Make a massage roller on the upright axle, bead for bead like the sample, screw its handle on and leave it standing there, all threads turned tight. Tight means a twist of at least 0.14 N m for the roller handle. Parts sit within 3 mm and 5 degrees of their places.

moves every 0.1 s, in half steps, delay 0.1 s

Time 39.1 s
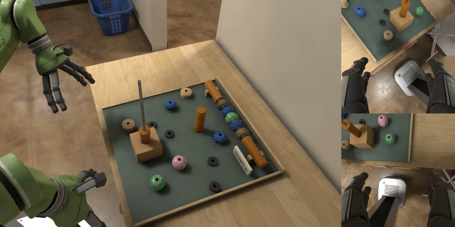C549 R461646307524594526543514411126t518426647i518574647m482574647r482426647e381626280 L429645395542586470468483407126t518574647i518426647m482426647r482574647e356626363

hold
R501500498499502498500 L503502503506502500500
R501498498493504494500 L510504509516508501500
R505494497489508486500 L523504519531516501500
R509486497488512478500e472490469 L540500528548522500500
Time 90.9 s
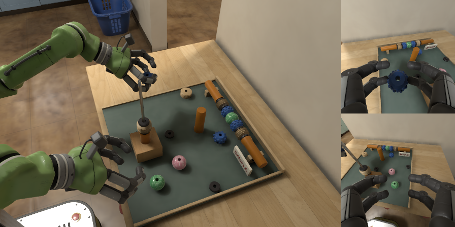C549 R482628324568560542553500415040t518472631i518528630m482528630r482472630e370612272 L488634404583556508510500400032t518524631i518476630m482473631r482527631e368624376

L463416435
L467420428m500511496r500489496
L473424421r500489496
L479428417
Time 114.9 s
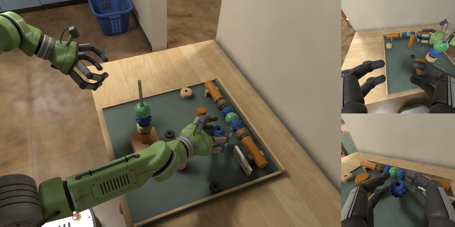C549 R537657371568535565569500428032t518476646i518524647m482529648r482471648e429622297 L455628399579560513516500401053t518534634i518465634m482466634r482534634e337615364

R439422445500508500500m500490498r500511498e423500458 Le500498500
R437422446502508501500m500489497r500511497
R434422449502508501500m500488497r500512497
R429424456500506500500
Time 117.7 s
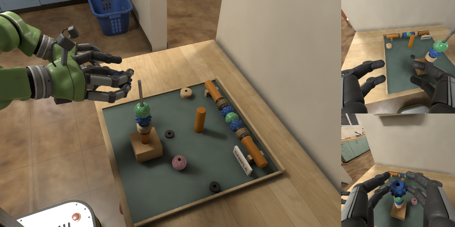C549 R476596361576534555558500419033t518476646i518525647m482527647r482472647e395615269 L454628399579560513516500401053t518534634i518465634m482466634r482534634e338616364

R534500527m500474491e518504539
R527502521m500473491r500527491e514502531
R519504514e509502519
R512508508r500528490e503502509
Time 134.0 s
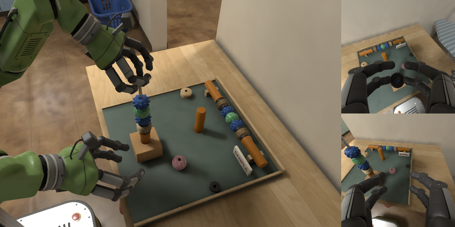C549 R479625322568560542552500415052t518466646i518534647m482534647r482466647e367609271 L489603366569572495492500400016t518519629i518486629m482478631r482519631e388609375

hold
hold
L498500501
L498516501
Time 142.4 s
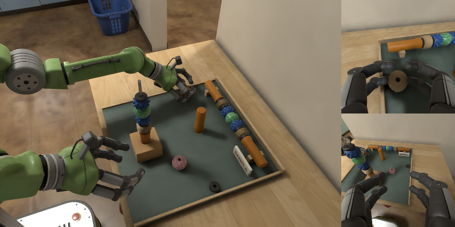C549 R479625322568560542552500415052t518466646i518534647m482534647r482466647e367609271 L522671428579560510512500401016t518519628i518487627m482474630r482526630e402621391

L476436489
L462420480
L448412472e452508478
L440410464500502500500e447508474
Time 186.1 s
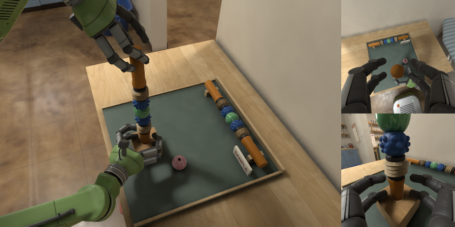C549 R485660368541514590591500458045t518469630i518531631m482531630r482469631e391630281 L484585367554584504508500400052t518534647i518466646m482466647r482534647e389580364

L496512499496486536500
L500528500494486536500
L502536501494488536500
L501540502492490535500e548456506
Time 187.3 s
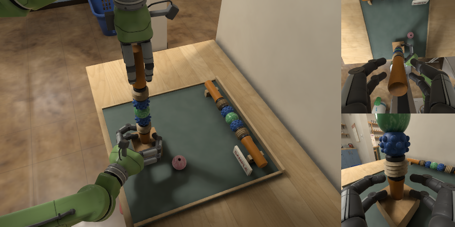C549 R485660368541514590591500458045t518469630i518531631m482531630r482469631e391629281 L484596367500600501525501403052t518534647i518466646m482466647r482534647e409554365

hold
R495498503t500508500i500494500m500495500r500506500 Lt500495500i500505500m500505500r500495500
R494498505t500513500i500489500m500489500r500511500 L498498501500502500500
R494498505t500513500i500488500m500488500r500512500 Lt500495500m500505500r500495500
Rt500501500i500489500m500489500r500511500 Lt500495500i500505500m500505500r500495500
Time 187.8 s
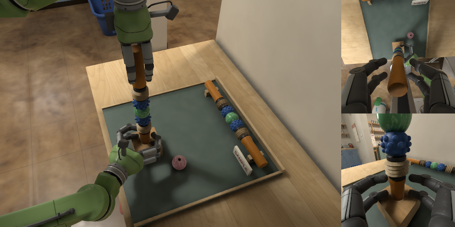C549 R485660369541514590591500458034t518476631i518526631m482527631r482473631e391629281 L484596367500600501524500403045t518531647i518469646m482469647r482531647e409554365

Rt500497498i500496497m500499498r500502498 Lt500495500i500505500m500505500r500495500
Rt500503496i500489493m500494495r500506495 L496498499500502500500t500495500i500505500m500505500r500494500
Rt500509494i500484490m500488492r500512491 Lt500495500i500505500m500505500r500495500
Ri500486492m500489494 Lt500495500i500505500m500505500r500494500
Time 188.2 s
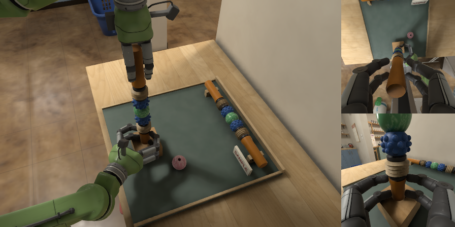C549 R484660369541514590591500458030t518476630i518522630m482520629r482479630e391629281 L484596367500600501524501403034t518525647i518474646m482474647r482525647e409554365

Lt500495500i500505500m500505500r500494500
Rt500508497r500512494 L496498501500502500500t500495500i500505500m500505500r500494500
Lt500495500i500505500m500505500r500494500
Lt500495500i500505500m500505500r500494500
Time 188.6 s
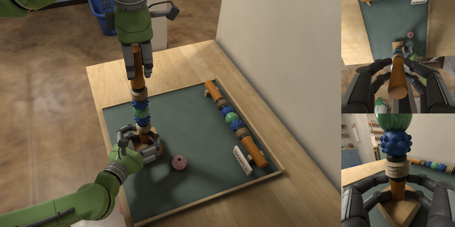C549 R484661369541514590591500458028t518477629i518522629m482520629r482480629e391629281 L484596367500600501523501403023t518519647i518480646m482480647r482519647e409554365

L496500501500502500500t500495500i500505500m500505500r500494500
Lt500495500i500505500m500505500r500497500
Lt500495500i500505500m500500499r500500499
L496498499501502498500t500495500i500505500m500499500
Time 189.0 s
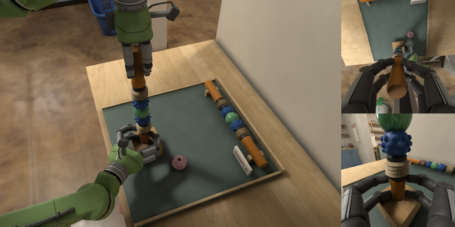C549 R484661369541514590591500458028t518477629i518522629m482520629r482480629e391629281 L484596367500600501522501402012t518513647i518485646m482484647r482514647e409554365

L496498499501506498500t500495500i500505500
L496498499500510500500t500495500i500505500
L496498501500524500500t500496500i500505500
L496498501500544500500i500505500
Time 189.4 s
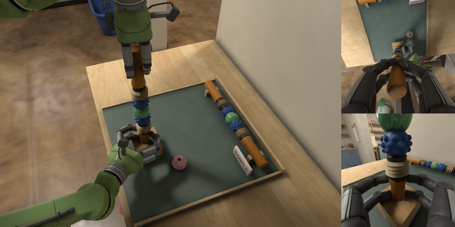C549 R484661369541514590591500458028t518477629i518522629m482520629r482480629e391629281 L484596367500600501519501402001t518507647i518490647m482484647r482515646e409554365

L496498501500576500500t500494497i500509496m500511497r500491497e510520503
L496500501499602502500t500489494i500516491m500518493r500483493
L496500501499614502500t500484490i500523486m500524488r500476488
L496498499500618500500t500483490i500525485m500523488r500476488e506506502
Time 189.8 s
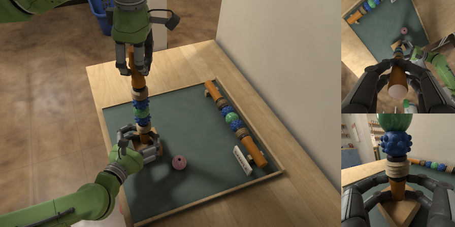C549 R485661369541514590591500458028t518477629i518522629m482520629r482480629e391630281 L484597367500600501470501405000t519504646i518493647m482488646r482512646e410557365

L496498499500618500500i500525485m500522488r500477488
L494496500500620500500t499483491i500526485r500477488e502498501
L494496500500618500500t499483490e501494502
L496496501500620500500e501494502
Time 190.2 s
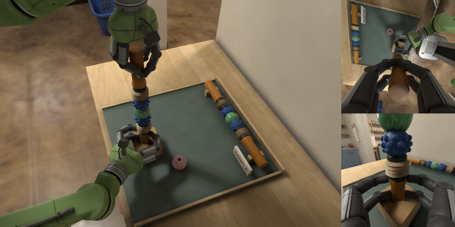C549 R485661369541514590591500458028t518478629i518522629m482520628r482480629e391630281 L484597367500600501414500449000t520503645i518493646m482493644r482509644e410559365

L496496501500618500500
L496496501500620500500e506498502
Re504504501 L496496501502618501500e504492501
L496496499502618501500
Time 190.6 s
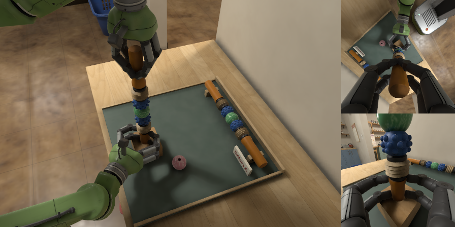C549 R485661369541514590591500458028t518477629i518522629m482520628r482480629e391629281 L484597367500600500405500530000t520503645i518493646m482493644r482509644e410559366

Rt500508496m500490496 L496496499500620500500e506502500
L496496499500620500500e504498501
L496496501500618500500e502496501
L494496500500620500500e504500501
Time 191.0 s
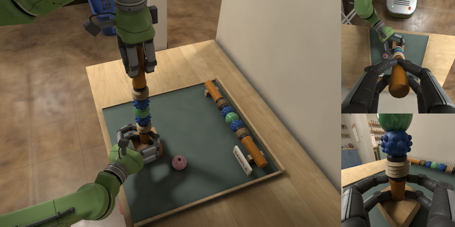C549 R485660369541514590591500458028t518477629i518522629m482520628r482480629e391630281 L484597367500600500458500591000t520503645i518493646m482494644r482508644e410559366

L496496501500620500500e506500502
L496496501500620500500e502498501
L496496499500618500500e502498501
L496496499501618498500e502500501
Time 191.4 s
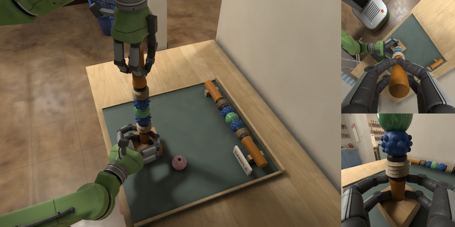C549 R485661369541514590591500458028t518478629i518522629m482520629r482480629e391630281 L484597367500600500549500587000t520503645i518493646m482494644r482508644e410558366

L496496499501620498500e502502501
L494496500500620500500e504500501
L494496500500620500500e502498501
L496496501500620500500e504500501
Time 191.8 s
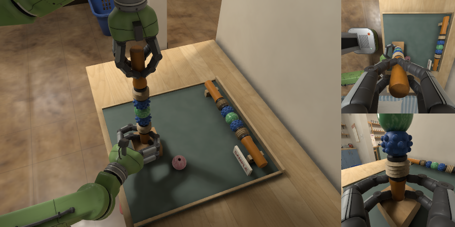C549 R485661369541514590591501458028t518478629i518522629m482520629r482480629e391630281 L484597367500600500597500522000t520503645i518493646m482493644r482508644e410559366

L496496501500618500500e504500501
L496496499500614500500
L496496499500588500500
L496496499501556498500
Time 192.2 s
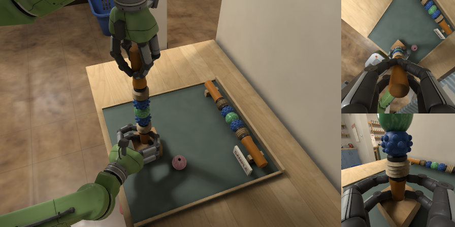C549 R485661369541514590591501458028t518478629i518522629m482520629r482480629e391630281 L484597367500600500588500452000t520503645i518493646m482493644r482508644e410559366

L496496501501528498500
hold
hold
hold
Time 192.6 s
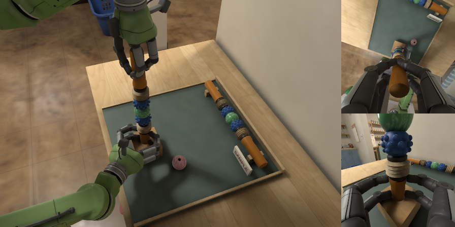C549 R485661369541514590591501458028t518478629i518522629m482520629r482480629e391630281 L484597367500600501564500424000t520503645i518493646m482494644r482508644e411561365

hold
hold
L492494500
L492494500500500500500
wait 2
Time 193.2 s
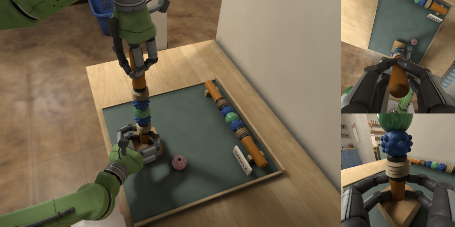C549 R485660369541514590591500458028t518478629i518522629m482520629r482480629e391630281 L484597367500600500565500424000t520503645i518493646m482494644r482508644e410561365

hold
Lt499491494i500517490m500511494r500486493
L496494501500498500500t499506499i500500497m500497500r500501499
Lt499517501i500487500m500486503r500512502
Lt499517502i500484501m500484503r500513502
L496496499500496500500t499516502i500483502m500485503r500513502
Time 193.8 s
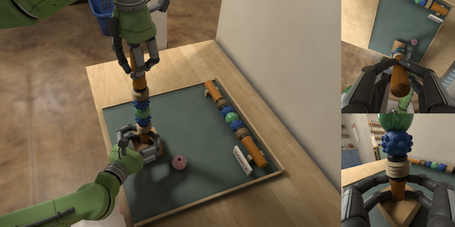C549 R485661369541514590591500458028t518478629i518522629m482520629r482480629e391630281 L484597367500600500565500424009t520513645i518488645m482487645r482514645e411561366

L494500498500486500500t499506501i500492501m500494501r500507501
L494500498500472500500t499501500i500499500m500499500r500502500
L496500501500440500500r500499500
L496500501500410500500
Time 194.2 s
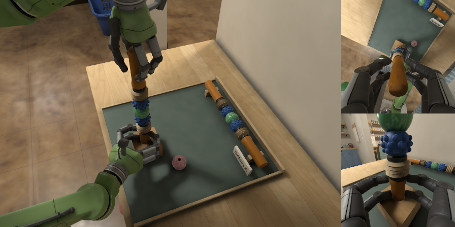C549 R484661369541514590591500458028t518478629i518522629m482520629r482480629e391630281 L484596367500600501575500434029t518523647i518477646m482478647r482523646e410560365

L496498501501392498500i500501500
L496498501501388498500e496486501
L496498501500388500500e501496502
L496498501500388500500
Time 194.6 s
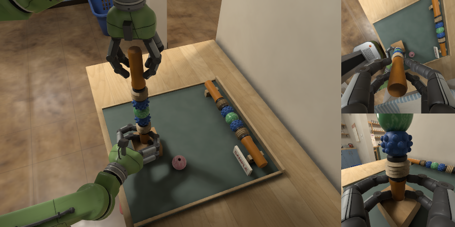C549 R484661369541514590591500458028t518478629i518522629m482520629r482480629e391630281 L484596367500600501600500504028t518522647i518478646m482478647r482522646e409556365

L496498501500388500500e502496501
L496498499501388498500e502502501
L496498499501388498500e504504501
L496498499498388499500e504500501
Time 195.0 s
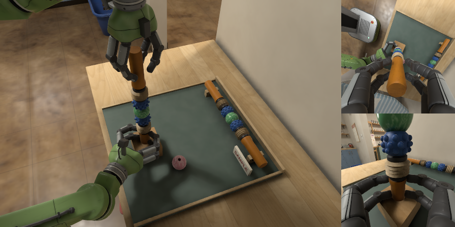C549 R484661369541514590591500458028t518478629i518522629m482520629r482480629e391630281 L484596367500600501568499573027t518522647i518478646m482478647r482522646e409556365

L496500501498388499500e506500502
L496500501500388500500e504500501
L496498501500388500500e504500501
L496498499500388500500e504500501
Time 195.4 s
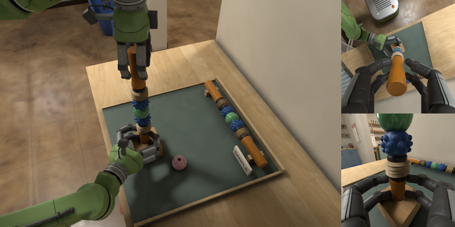C549 R484661369541514590591500458028t518478629i518522629m482520629r482480629e391630281 L484597367500600500496500600027t518522647i518478646m482478647r482522646e409556366

L496498501500388500500e504500501
L496498499500388500500e502500501
L496498501501388498500e502500501
L496498501501388498500e502500501
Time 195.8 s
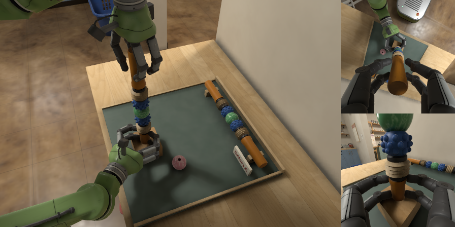C549 R484661369541514590591500458028t518478629i518522629m482520629r482480629e391630281 L484597367500600500433500574027t518522647i518478646m482478647r482522646e409556366

Ri500486493m500491497r500513493 L496498501500388500500e504500501
L496498499498388499500e504500501
L496498499501388498500e502500501
L496498501501388498500e502500501
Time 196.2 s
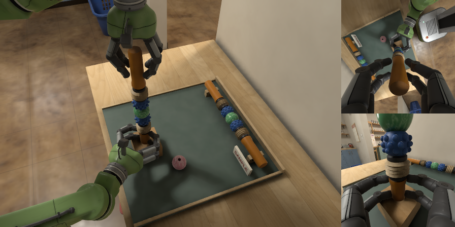C549 R484661369541514590591500458028t518478629i518522629m482520629r482480629e391630281 L484596367500600500400500495027t518522647i518478646m482478647r482522646e409555366

L496498501500388500500e504502501
L496498501500388500500e504500501
L496498499501388498500e502500501
L496498499501388498500e502500501
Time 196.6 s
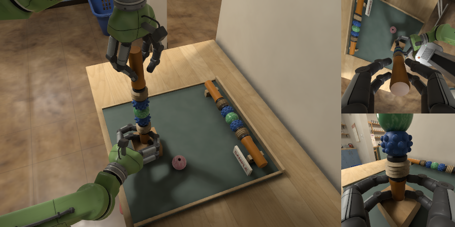C549 R484661369541514590591500458028t518478629i518522629m482520629r482480629e391630281 L484596367500600501433500425027t518522647i518478646m482478647r482522646e409555366

L496500501499388498500e504502501
L496498501500392500500e501496502
L496498501500416500500
L496498499500444500500
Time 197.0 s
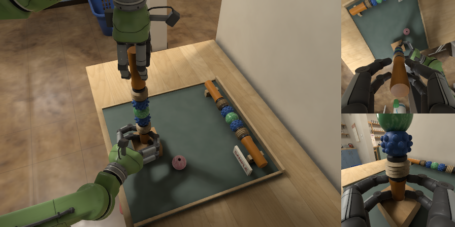C549 R484661369541514590591500458028t518478629i518522629m482520629r482480629e391630281 L484597367500600500495500400027t518522647i518478646m482478647r482522646e409555366

L496498499501472498500
Le504504501
L496498501500500500500
L496500501
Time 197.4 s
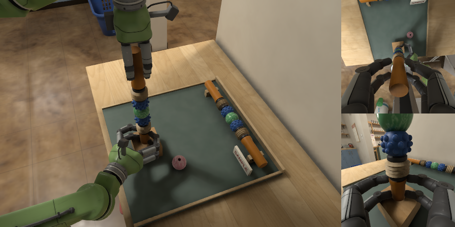C549 R484661369541514590591500458028t518478629i518522629m482520629r482480629e391630281 L484596367500600501521500402027t518522647i518478646m482478647r482522646e408554365

hold
hold
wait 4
Lt500495500i500505500m500505500r500495500
L496500501
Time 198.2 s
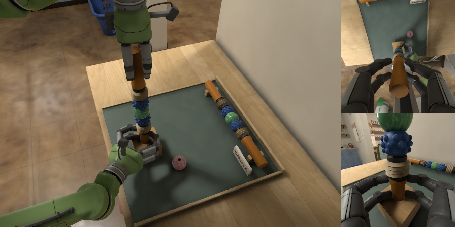C549 R484661369541514590591500458028t518478629i518522629m482520629r482480629e391630281 L484597367500600500521500402027t518522647i518478646m482478647r482522646e409554365

L496500501500502500500t500495500m500505500
Lt500495500i500505500m500505500r500495500
L496498499t500495500i500505500m500505500r500495500
L496498499500502500500t500495500m500505500r500495500
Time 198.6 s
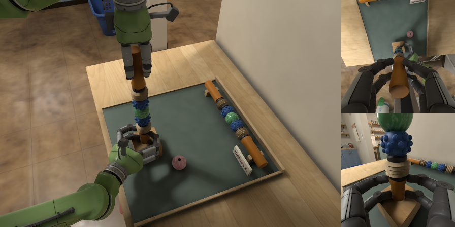C549 R484661369541514590591500458028t518478629i518522629m482520629r482480629e391630281 L484597367500600500520500402015t518515647i518484646m482484647r482516647e409554366

Lt500495500i500505500m500505500r500495500
Lt500495500i500505500m500505500r500498500
L496498501501504498500t501500500i500505500m500501500r500501500
L496498501501510498500t500501500i500505500r500501500
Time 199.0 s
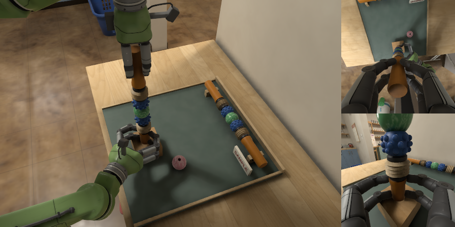C549 R484661369541514590591500458028t518478629i518522629m482520629r482480629e391630281 L484597367500600500519501402005t518510647i518489647m482488647r482513647e409554365

L496498501500526500500i500506499m500500499
L496500499499544502500t500495499i500505498m500506498r500493498
Re504498501 L496500499500574500500t500487495i500514493m500517493r500482493e510520501
L496498501500602500500t500482491i500522487m500525487r500473486
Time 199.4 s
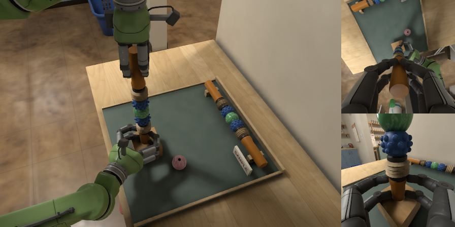C549 R484661369541514590591500458028t518478629i518522629m482520629r482480629e391630281 L484597367500600500496500400001t519510647i518493647m482490646r482514647e409555365

L496498501500616500500t499482490i500525485m500527485r500472485
L496496501500618500500t499483491i500525485r500474486e506504502
L496496501500618500500e504496501
L496496501500618500500e502494501
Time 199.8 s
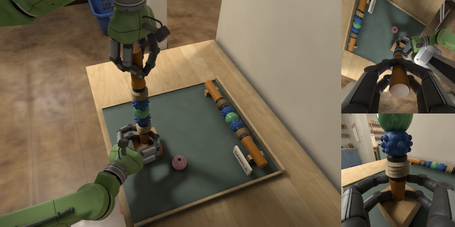C549 R485660369541514590591500458028t518478629i518522629m482520629r482480629e391630281 L484597367500600500425500434000t520506645i518494645m482495645r482509645e410559365

L496496501500620500500
L496496499500620500500e504500501
L496496499500618500500e504496501
L496496501502618501500e504494501
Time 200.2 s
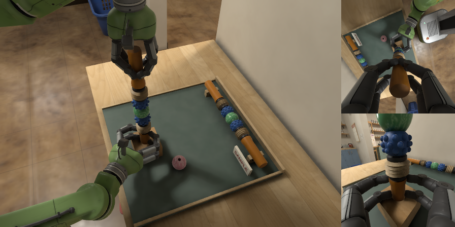C549 R484660369541514590591500458028t518478629i518522629m482520629r482480629e391630281 L484597367501600500401501512000t520506645i518494645m482495645r482509645e410559366

L494496500502618501500
L494496500502620501500e504498501
Re504504501 L496496501499620502500e504492501
L496496499499618502500e504490501
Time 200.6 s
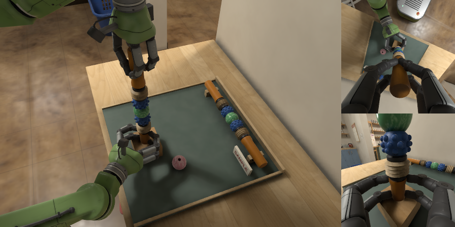C549 R484661369541514590591500458028t518478629i518522629m482520629r482480629e391629281 L484597367500600500434500575000t520506645i518494645m482495645r482509645e410559365

L496498501500618500500
L496496499500620500500e502502501
L496496501500620500500e502496501
L496496499500618500500e502494501
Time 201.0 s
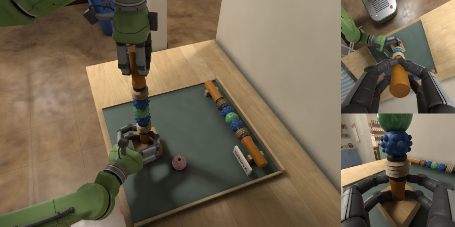C549 R485661369541514590591500458028t518478629i518522629m482520629r482480629e391630281 L484597367500600500511500599000t520506645i518494645m482495644r482509645e410559366

L496498501500618500500e502500501
L496496501502618501500e502500501
L496496501500620500500e502500501
L496496499500620500500e502498501
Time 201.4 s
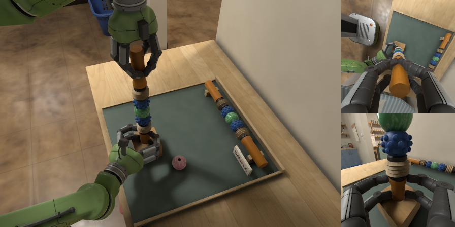C549 R485661369541514590591500458028t518478629i518522629m482520629r482480629e391630281 L484597367500600500581500559000t520506645i518494645m482495644r482509645e410559366

L496496501500620500500e502500501
L494496500500618500500e502500501
L494496500500618500500
L496496499500614500500
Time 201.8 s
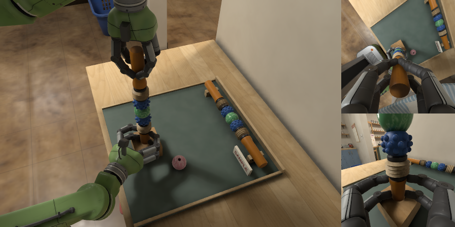C549 R485661369541514590591501458028t518478629i518522629m482520629r482480629e391630281 L484597367500600500595500469000t520506645i518494645m482495644r482509645e410559366

L496496499501588498500
L496496499501558498500
L496496501500528500500
hold
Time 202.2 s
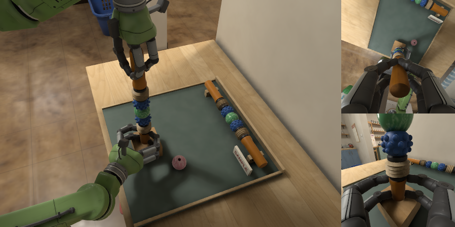C549 R485661369541514590591501458028t518478629i518522629m482520629r482480629e391630281 L484597367500600500567500426000t520506645i518494645m482495644r482509645e411562365

hold
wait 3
L494494500
hold
hold
